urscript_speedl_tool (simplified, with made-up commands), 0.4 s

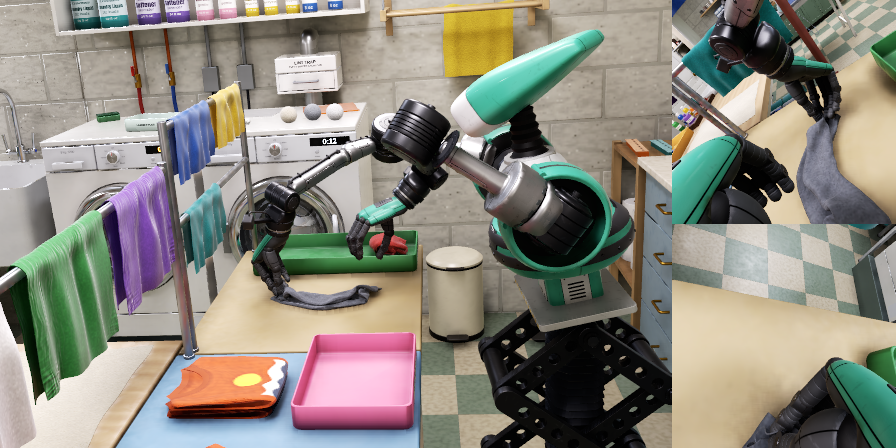R -185 650 1672, 26 94 -22, -72 35 60, 0, tips 13 40 126, 17 52 126, 3 50 126, -13 47 122, -28 49 109. L 31 561 1627, -19 98 -3, 98 19 11, 32, tips 15 -23 124, 21 -70 125, 4 -71 126, -12 -71 122, -27 -74 109. Base. Camera 675, -2 29 96, 100 8 0

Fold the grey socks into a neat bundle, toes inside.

right: speedl(in_tool([0.000, 0.000, 0.000, 0.00, 0.00, 0.00]), a=5)
right: rq_move(255)
right: set_thumb([0.000, 0.000, 0.000])
right: set_index([0.000, 0.000, 0.000])
right: set_middle([0.000, 0.000, 0.000])
right: set_ring([0.000, 0.000, 0.000])
right: set_little([0.000, 0.000, 0.000])
left: speedl(in_tool([0.058, 0.030, 0.079, -0.03, -0.02, -0.17]), a=5)
left: rq_move(168)
left: set_thumb([0.000, 0.000, 0.000])
left: set_index([0.000, 0.000, 0.000])
left: set_middle([0.000, 0.000, 0.000])
left: set_ring([0.000, 0.000, 0.000])
left: set_little([0.000, 0.000, 0.000])
set_base([0.000, 0.000, 0.000])
